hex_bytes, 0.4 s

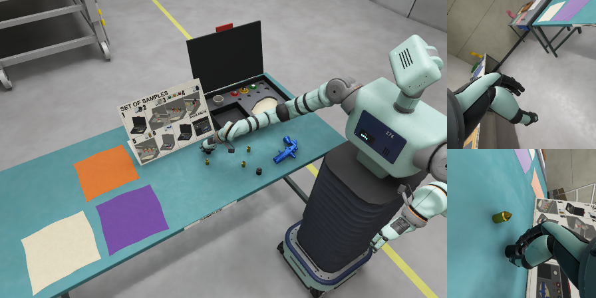R -78 1154 1019, -6 93 37, -99 -1 -15, 19, tips 13 23 104, 17 55 105, 3 54 105. L 467 876 407, 0 100 0, 85 0 52, 50, tips 13 -8 105, 18 -71 105, 4 -71 105. Base. Camera 1180, 0 75 66, 100 0 0

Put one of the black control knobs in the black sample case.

6F57815FD800800800F2D800800800800800800800800800800800800800800800614800800800800800800800800800800800800
